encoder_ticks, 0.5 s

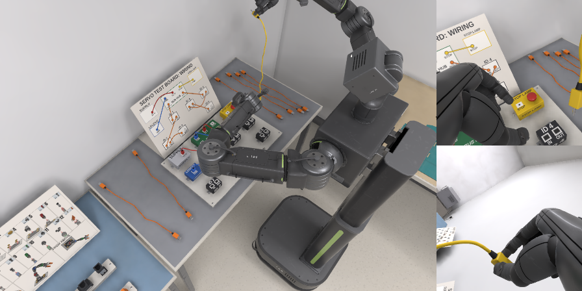R joints 100 49 -66 85 138 -54 -52, 547 -115 1392, 36 60 -71, 0 77 64, 2, tips 13 27 104, 13 47 106, 6 38 53, -8 36 47, -18 35 43. L joints 83 34 -96 116 43 -58 99, 496 -18 1026, -4 -42 -91, -100 9 0, 22, tips 12 -15 104, 13 -63 106, 6 -37 62, -9 -34 55, -18 -33 50. Torso joints 790. Base. Camera -21 725 2067, 37 -40 -84, -75 -66 -2
3191,2610,1302,3015,3623,1428,1451,2,13,27,104,13,47,106,6,38,53,-8,36,47,-18,35,43,2998,2440,961,3371,2542,1391,3173,22,12,-15,104,13,-63,106,6,-37,62,-9,-34,55,-18,-33,50,790,0,0,2048

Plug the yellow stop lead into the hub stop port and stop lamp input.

3191,2610,1302,3015,3623,1428,1451,0,16,47,97,17,28,97,6,38,53,-8,36,47,-18,34,43,2998,2440,961,3371,2542,1391,3173,22,12,-15,104,13,-63,106,6,-37,62,-9,-34,55,-18,-33,50,790,0,0,2048
